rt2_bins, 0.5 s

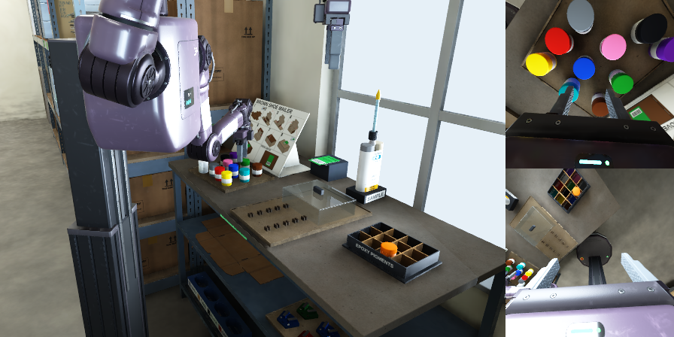R 443 28 541, 0 0 -100, 0 -100 0, 110. L 162 654 99, 0 0 -100, 16 99 0, 56. Base. Camera 368 -845 608, -10 93 -35, 99 11 1

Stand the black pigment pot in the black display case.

0 128 128 128 128 128 128 0 69 199 127 128 128 175 126 128 128 128
